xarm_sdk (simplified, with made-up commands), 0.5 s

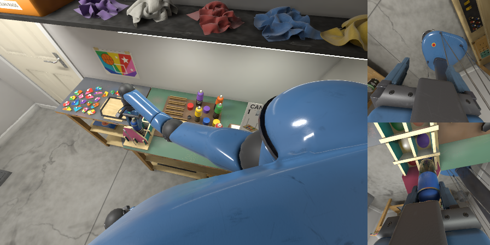R 595 30 1058, -21 18 -96, -65 -76 0, 51. L 172 220 885, 0 0 -100, 5 -100 0, 94. Base. Head -28 58. Camera 92 -33 1741, 47 -25 -85, -47 -88 0
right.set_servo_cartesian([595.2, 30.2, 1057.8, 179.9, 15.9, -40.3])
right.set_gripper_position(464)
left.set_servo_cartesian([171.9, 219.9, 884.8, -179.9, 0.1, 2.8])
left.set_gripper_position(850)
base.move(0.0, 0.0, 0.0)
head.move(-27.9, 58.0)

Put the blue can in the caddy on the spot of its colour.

right.set_servo_cartesian([591.5, 31.7, 1042.7, 179.8, 16.4, -39.8])
right.set_gripper_position(374)
left.set_servo_cartesian([171.6, 220.0, 884.8, -180.0, 0.1, 2.8])
base.move(0.0, 0.1, 0.0)
head.move(-28.0, 57.9)
